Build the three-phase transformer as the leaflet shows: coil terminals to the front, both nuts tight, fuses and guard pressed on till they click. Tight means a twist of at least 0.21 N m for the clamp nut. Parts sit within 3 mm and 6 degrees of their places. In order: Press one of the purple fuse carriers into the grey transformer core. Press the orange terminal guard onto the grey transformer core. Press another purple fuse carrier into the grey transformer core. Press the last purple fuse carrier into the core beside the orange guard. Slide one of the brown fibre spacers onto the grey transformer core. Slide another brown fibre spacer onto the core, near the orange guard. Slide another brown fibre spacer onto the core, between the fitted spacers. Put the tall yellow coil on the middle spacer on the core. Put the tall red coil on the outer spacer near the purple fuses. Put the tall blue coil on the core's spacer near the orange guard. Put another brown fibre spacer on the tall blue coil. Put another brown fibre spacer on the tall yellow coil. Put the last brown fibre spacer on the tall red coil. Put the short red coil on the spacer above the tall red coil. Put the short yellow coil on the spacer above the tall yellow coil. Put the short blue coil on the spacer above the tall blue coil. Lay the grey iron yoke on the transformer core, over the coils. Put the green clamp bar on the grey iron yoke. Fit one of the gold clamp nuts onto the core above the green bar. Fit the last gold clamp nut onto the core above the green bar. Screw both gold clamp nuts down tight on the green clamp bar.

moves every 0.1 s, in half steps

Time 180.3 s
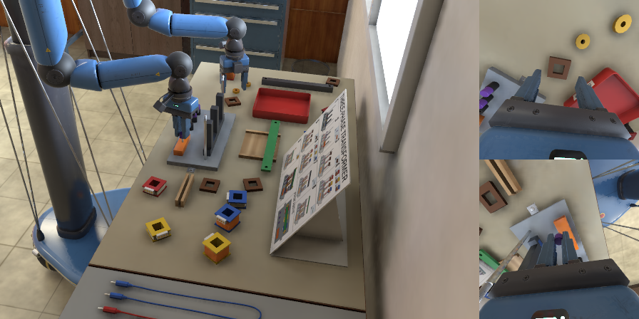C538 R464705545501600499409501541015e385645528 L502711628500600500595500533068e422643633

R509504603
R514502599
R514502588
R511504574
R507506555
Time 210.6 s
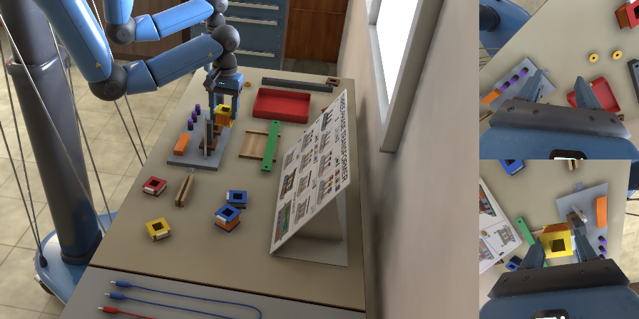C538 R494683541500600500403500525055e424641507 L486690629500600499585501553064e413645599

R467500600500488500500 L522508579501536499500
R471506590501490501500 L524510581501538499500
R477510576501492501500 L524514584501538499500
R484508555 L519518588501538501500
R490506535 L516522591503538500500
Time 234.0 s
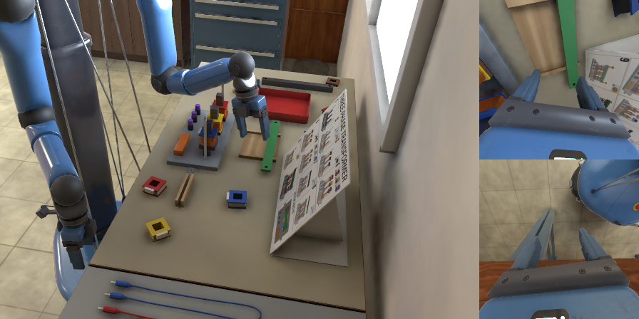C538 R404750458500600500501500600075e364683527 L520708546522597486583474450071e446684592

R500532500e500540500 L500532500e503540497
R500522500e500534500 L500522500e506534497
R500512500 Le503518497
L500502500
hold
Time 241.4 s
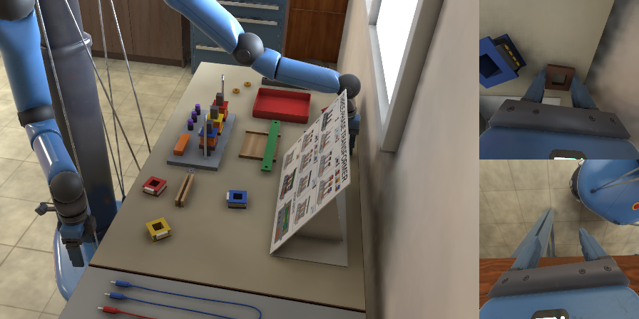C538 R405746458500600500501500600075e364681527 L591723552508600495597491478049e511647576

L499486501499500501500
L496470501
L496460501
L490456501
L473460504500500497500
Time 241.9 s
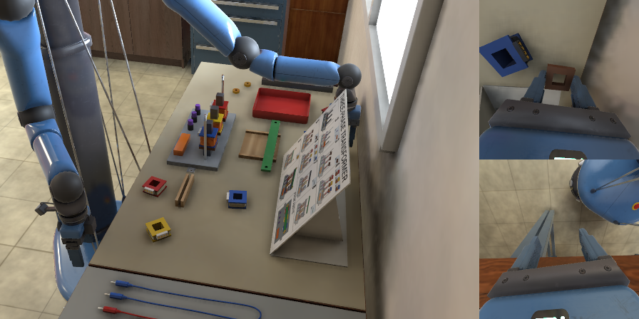C538 R405746458500600500501500600075e364681527 L589714553508600494597491478049e508651577

L453464507497500494500
L432468511497500491500
L418468514497500491500
L407470516497498491500
L402470518497498491500
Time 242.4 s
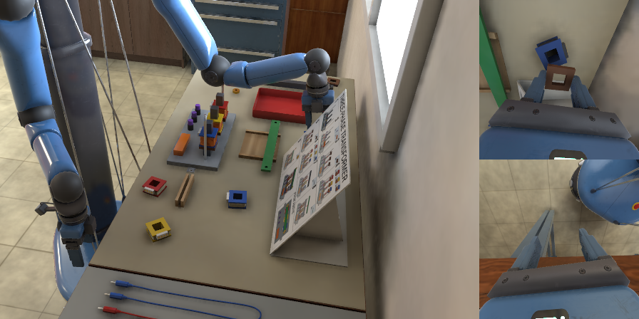C538 R405746458500600500501500600075e364681527 L568705556517598492596482480049e487669582

L404474519499500493500
L411478521500500497500
L428486518501498499500
L448492512
L462500487
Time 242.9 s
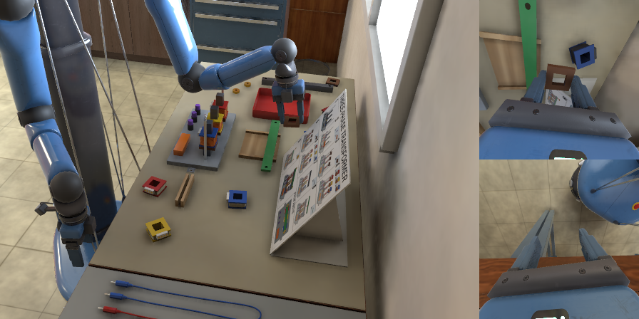C538 R404746458500600500501500600075e364681527 L548700560520598492596478480049e469678586

L472508457499500504500
L465512433499500507500
L454512419500500508500
L444514412501498510500
L440514411503498514500
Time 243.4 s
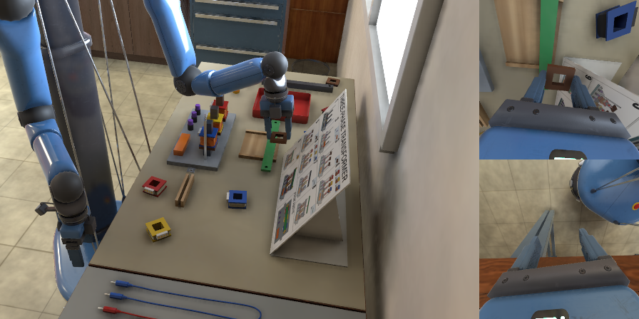C538 R405746458500600500501500600075e364681527 L536704540513599493597486481049e466679582

L443518411504500516500
L445522411507500516500
L455524418507500513500
L465524431506500511500
L476520448504500507500
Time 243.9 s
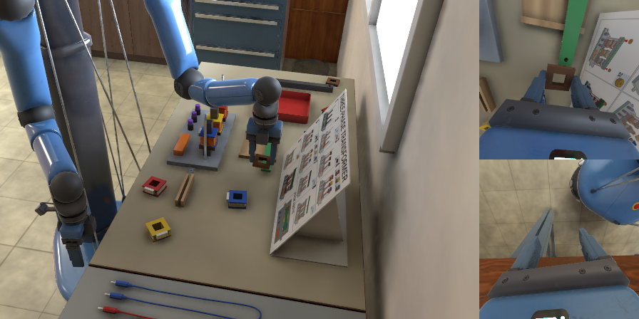C538 R405746458500600500501500600075e364681527 L524710518501600499598499481049e467676571

L487516465501500504500
L496508482
L497502494
hold
hold
hold
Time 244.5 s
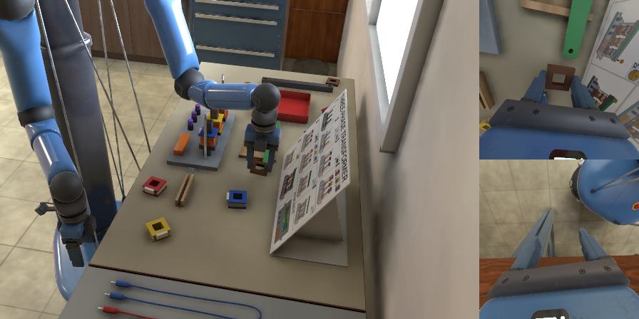C538 R405746458500600500501500600075e364681527 L523712514500600499598500481049e468675568

R500492500 L500494500
R500478500e500482500 L500480500e501482499
R499464501e500464500 L500462500e501464499
R499452501e500456500 L500450500e501456499
R499450501e500458500 L499450501e501458499
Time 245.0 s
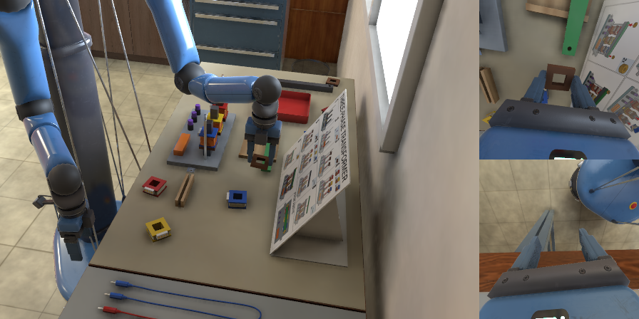C538 R404738458500600500501500600075e364675527 L523705514500600500598500481049e468669568

R500454500e500460500 L500454500e501458499
R500460500e500460500 L500458500e501460499
R501462499e500460500 L500462500e500460500
R500462500e500460500 L500462500e500460500
R500466500e500460500 L500466500e499460501
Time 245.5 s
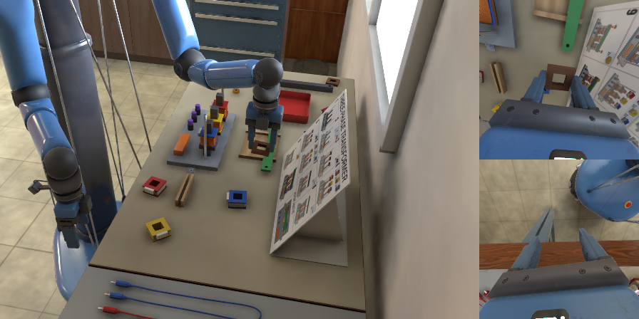C538 R405727458500600500501500600075e364664527 L523693514500600500598500481049e468657568

R500478500e500464500 L500476500e497466503
hold
R500498500
hold
hold
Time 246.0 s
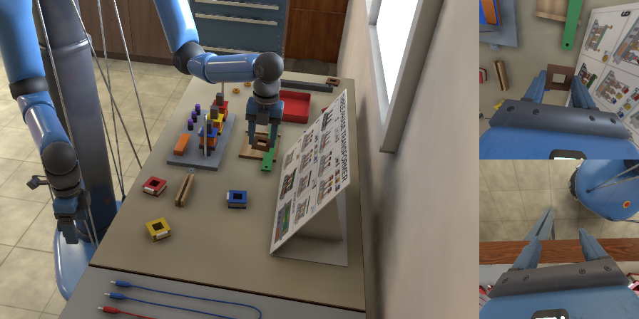C538 R405724458500600500501500600075e364660527 L523690514500600500598500481049e468653568

hold
B499501500
B497506500
B493513500
L501500504 B488520500
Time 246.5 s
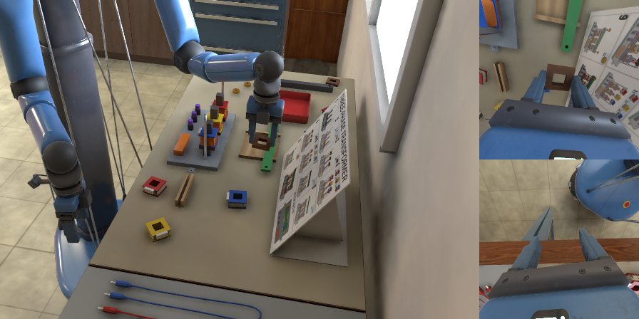C538 R405724460501600500501500600075e364660530 L523690516500600500598500481049e469653571

B484527500
B480533500
B478537500
B476540500
B475542500
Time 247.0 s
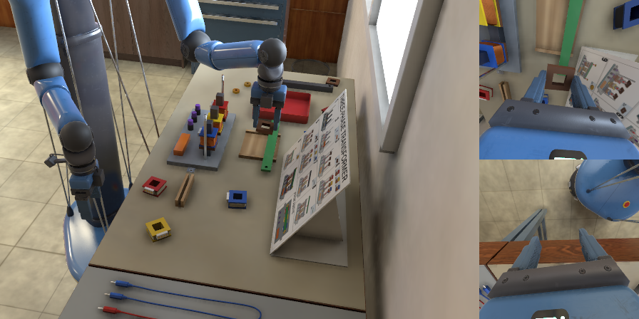C538 R408724482500600500501500600075e367660551 L527690539500600499598500481049e472653593

B475543500
B476542500
B477539500
B479535500
B482531500
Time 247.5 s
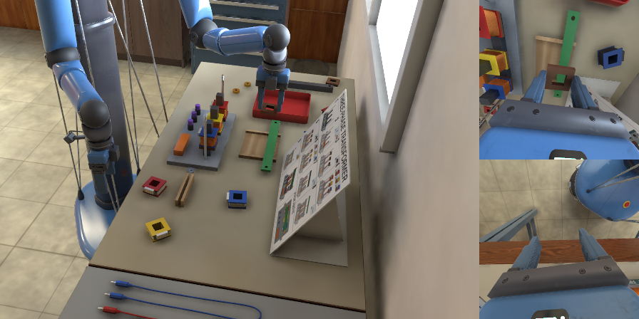C538 R412724508500600500501500600075e371660576 L531690564499600499598500481049e476653618

B485525500
B489518500
B493511500
hold
hold
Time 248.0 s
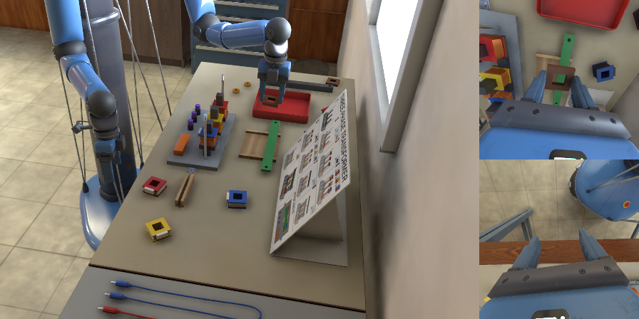C538 R414724518500600499501501600075e373660586 L532690574500600499598500481049e477653628

hold
hold
hold
hold
L489496494
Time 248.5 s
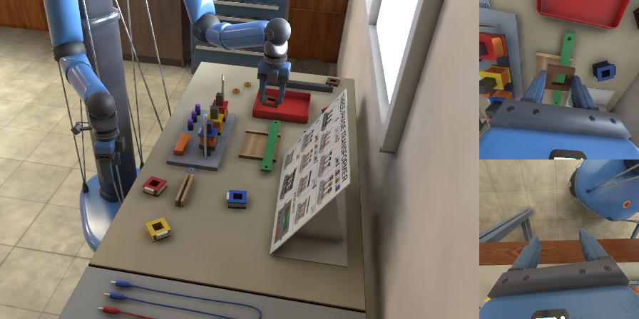C538 R414724517500600500501500600075e373660586 L532690574500600500598500481049e477653628

L477492483
L461492471
L445492462
L428494453
L417496447500498500500
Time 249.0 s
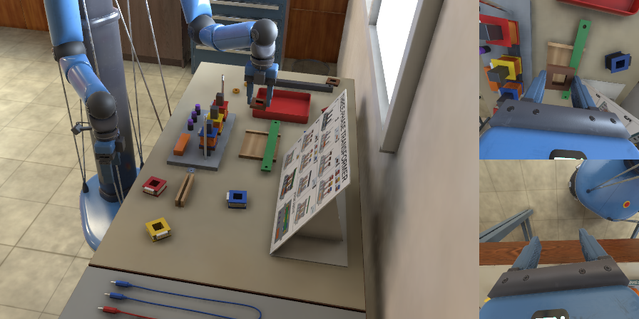C538 R414724517500600500501500600075e373660586 L520688565500600500598500481049e473654625

L413498446
L413498446
L410498449499498501500
L410498451
L420500461
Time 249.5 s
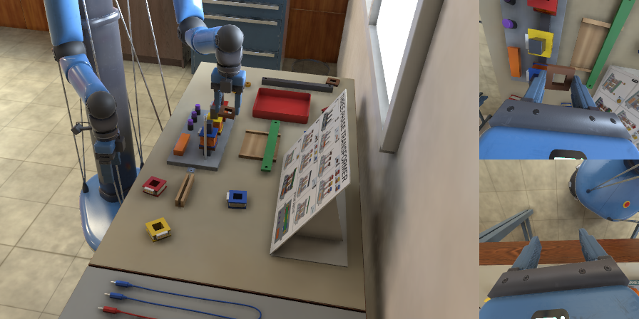C538 R414724517500600500501500600075e373660586 L495688550500600500599500483049e465654620

L432502469
L451504479
L469504486
L484502493
hold
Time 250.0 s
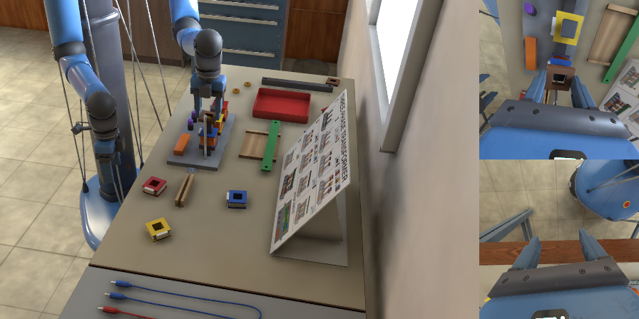C538 R414724517500600500501500600075e373660586 L483689545500600499599500483049e461653618

hold
hold
L500502500499498496500
L501504499497498491500
L501504499496500490500
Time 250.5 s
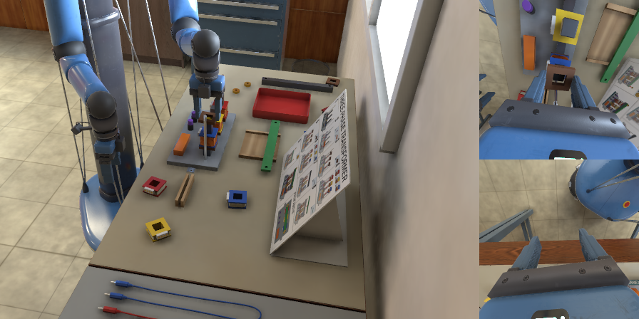C538 R414724517500600500501500600075e373660586 L484690544504600498599496484049e461654619

L501506499496500490500
L501514499
L501520499499500499500
L500514500
hold
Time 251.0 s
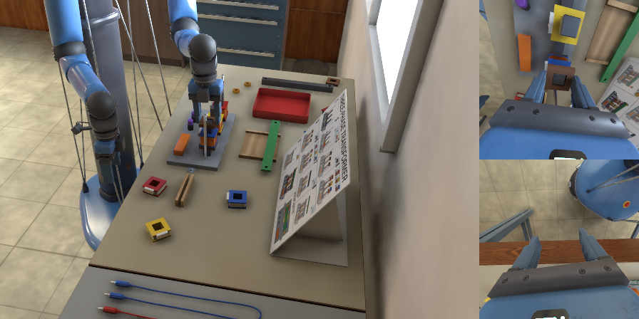C538 R414724517500600500501500600075e373660586 L484693544507600496598492484049e459655621

hold
L500514500
L500528500
L501534501
L500530500500500500515
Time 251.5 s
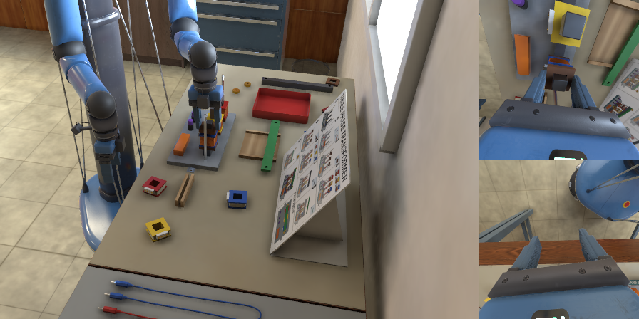C538 R414724517500600500501500600075e373660586 L484699544507600496598492484049e459655622

L500518500
hold
hold
L500496500
L500486500
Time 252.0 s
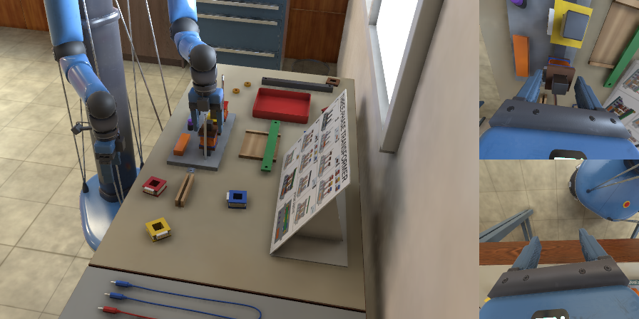C538 R414724517500600500501500600075e373660586 L484700544507600497598492484064e459655622

L500472500
L500458500
L501452501
L514462509
L532478519500500500500
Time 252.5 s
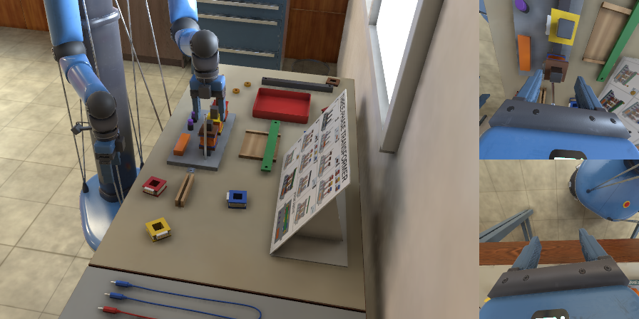C538 R414724517500600500501500600075e373660586 L486690545507600496598492484064e460654621

L554486531
L570488543500502500500
L582490551501504501500
L587490557501504501500
L589492558501504501500
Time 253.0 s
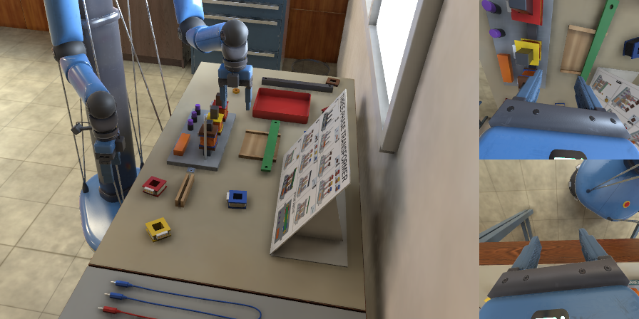C538 R414724517500600500501500600075e373660586 L507687559506600496598494481064e465655626

L589494558503506500500
L589494561503506500500
L589494561500506500500
L589494561500506500500
L589496561503506500500
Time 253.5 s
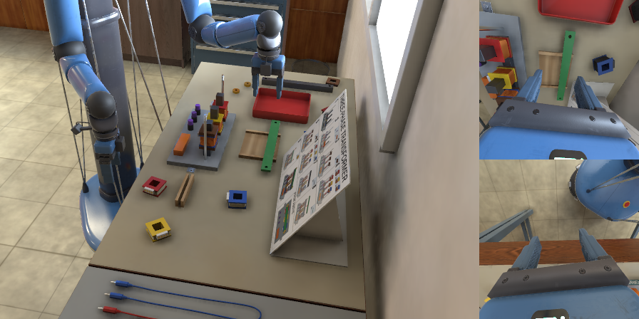C538 R414724517500600500501500600075e373660586 L531685576504600497597495475064e474655630

L587496563503508500500
L586496561503508500500
L586496561501506501500
L587496563501506501504
L587496563501506501500
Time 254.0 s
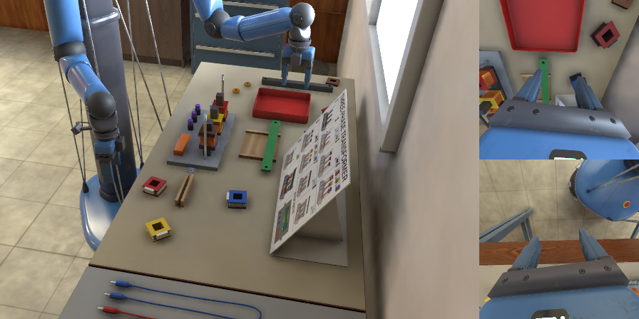C538 R414724517500600500501500600075e373660586 L555685593502600498595497469064e486651632

L587496563503506500500
L586496564503506500500
L586496564501506501500
L587494563501506501500
L587494563501506499500
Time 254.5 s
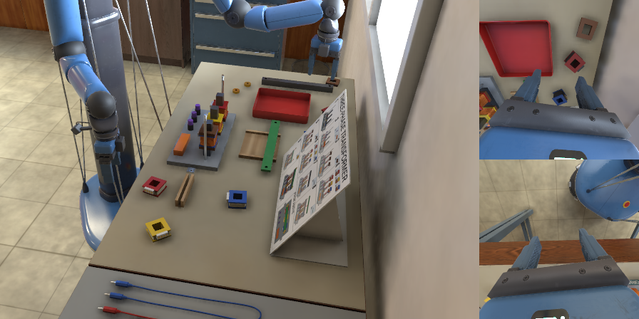C538 R414724517500600500501500600075e373660586 L579684611500600499593500463068e503642636

L586492561501506499500
L586492558500504500500
L578492550500502500500
L565492540
L549492527
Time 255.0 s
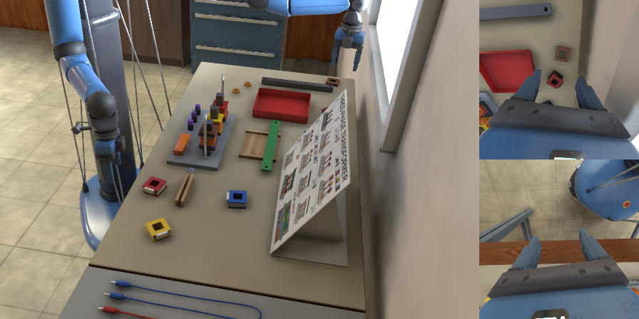C538 R414724517500600500501500600075e373660586 L600682625499600499592500460068e520627640

L532494516
L516498507
hold
hold
R500500500
R500508500e500508500 L500506500e500508500
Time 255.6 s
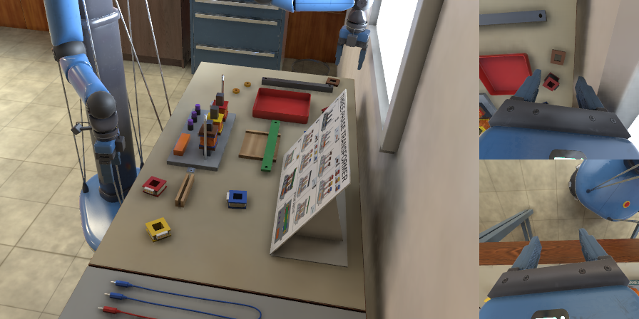C538 R414724517500600500501500600075e373660586 L603682626500600499592500460068e524622641

R500520500e500522500 L500520500e500520500
R500534500e500534500 L500534500e500534500
R500544500e500540500 L500546500e500540500
R500552500e500542500 L500552500e500540500
R500546500e500540500 L500544500e501540499
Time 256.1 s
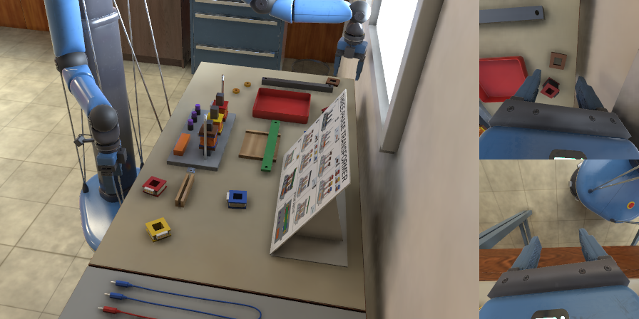C538 R414736517500600500501500600075e373668586 L603694626500600499592500460068e524631641

R500538500e500540500 L500538500e500540500
R500536500e500540500 L500536500e500540500
R500540500e500540500 L500540500500502500500e500540500
R500540500e500540500 L500540500e500540500
R500538500e500540500 L499538499e500540500
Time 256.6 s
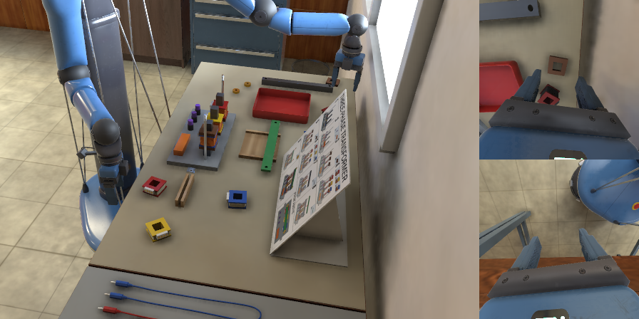C538 R414747517500600500501500600075e373680586 L603704626500600499592500460068e524642641

R499536501e500540500 L499536499e500540500
R499536501e499540501 L500536500e500540500
R500530500e499540501 L500528500e500542500
R500516500e500528500 L500514500e500528500
hold
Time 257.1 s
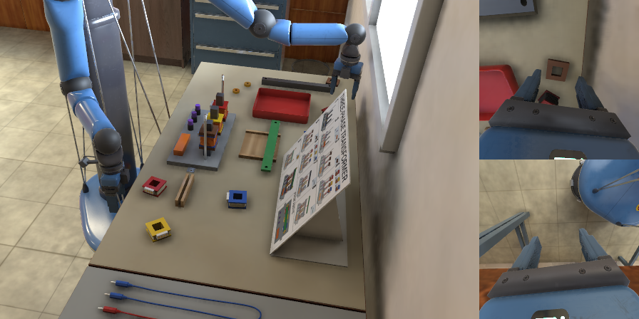C538 R414754517500600500501500600075e373690586 L603712626500600499591500460068e524652641

hold
L499500501
hold
hold
L499508499
L497520500
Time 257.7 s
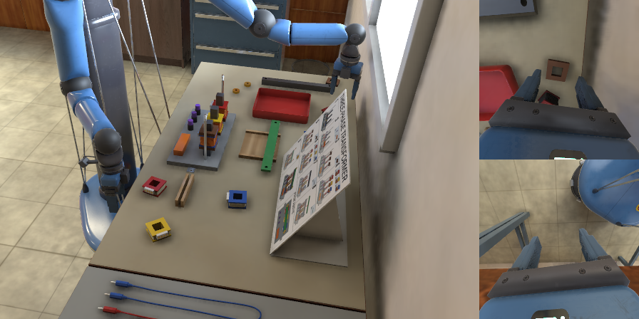C538 R414754517500600500501500600075e373690586 L603712626500600499592500460068e524652641

L494532497
L493544496
L493546496
L496536499501498499460
L500520500501498499460
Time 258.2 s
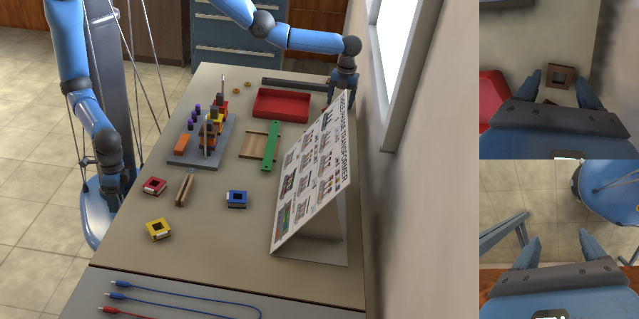C538 R414754517500600500501500600075e373690586 L601723625500600500592500460068e523653640

L500508500500500500460
L500502500500500500460
L500500500500500500460
L500500500500500500490
L500500500500500500490
L500500500500500500490
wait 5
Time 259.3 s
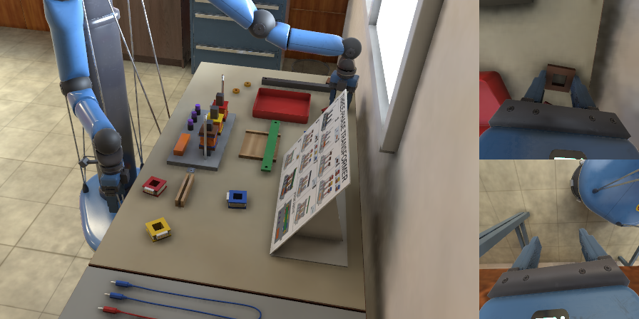C538 R414754517500600500501500600075e373690586 L601724625500600500592500460049e524652640

L499488501
L499474501
L500460500
L497452497
L486454486
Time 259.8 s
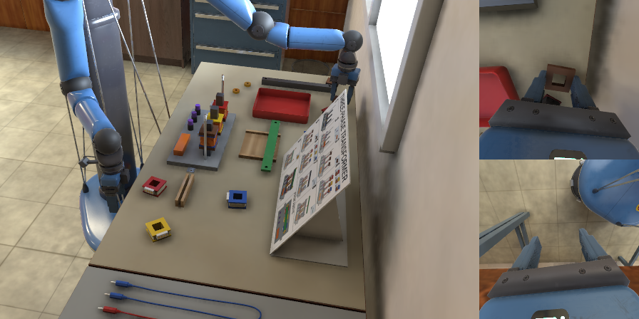C538 R414754517500600500501500600075e373690586 L601716625500600500592500460049e522654640

L472462472499500499500
L455468454496498496500
L444468440494496491500
L437468433493494490500
L434470430492494489500
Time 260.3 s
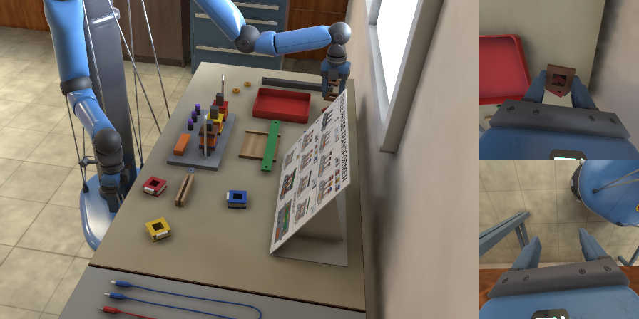C538 R414754517500600500501500600075e373690586 L589706612507600496593492463049e510666636

L432470432490494487500
L431472430489494489500
L432474432490494490500
L431476436492494491500
L437482444493496493500
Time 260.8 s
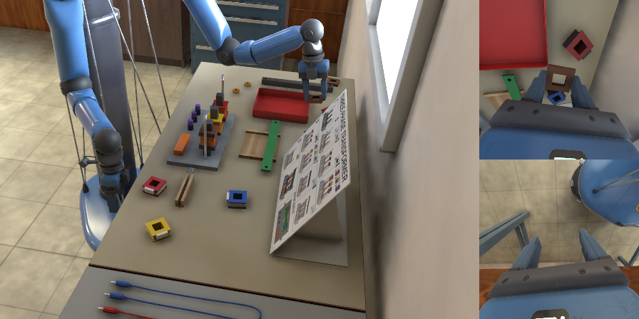C538 R414754517500600500501500600075e373690586 L570698594519598488593479470049e495676632

L447490454494498494500
L462496467
R500498500 L475500480
L487500490500500500500
hold
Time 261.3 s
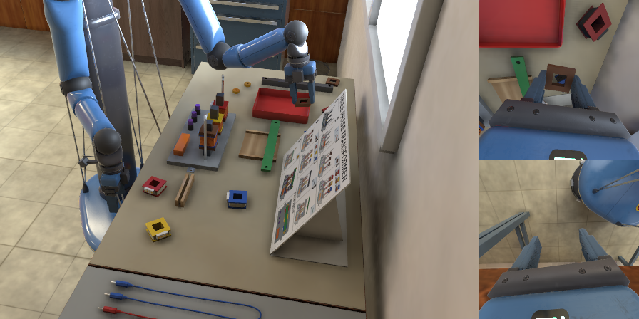C538 R414754517500600500501500600075e373690586 L561697586522597486593475471049e489679630

R500500500
hold
L500498500
R500492500e500492500 L500492500e500492500
R500480500e500480500 L500482500e499480501
R500468500e500468500 L500468500e499468501
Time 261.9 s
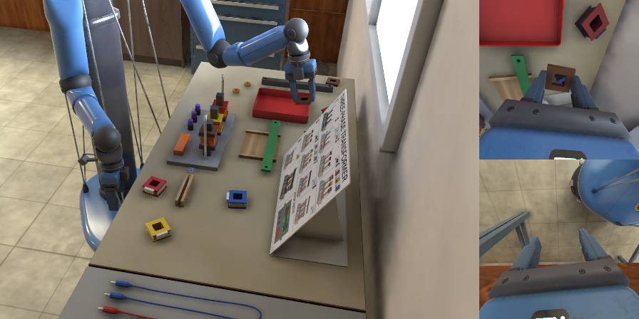C538 R414751517500600500501500600075e373688586 L561694585522597486593475471049e489677630

R500458500e500462500 L499458501e500460500
R500448500e500458500 L500448500e503456497
R499450501e500458500 L500448500e503456497
R499456501e500458500 L500454500e501458499
R500460500e500460500 L500460500e500460500
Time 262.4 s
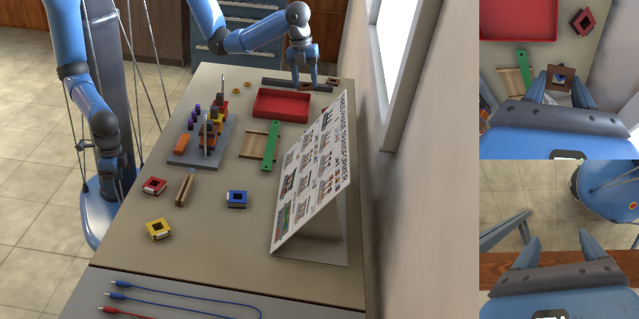C538 R414738517500600500501500600075e373676586 L561681586522597486593475471049e489666630

R500460500e500460500 L500460500e500460500
R500460500e500460500 L500460500e500460500
R500460500e500460500 L500458500e500460500
R500460500e500460500 L500460500e500460500
R500460500e500460500 L499460499e500460500
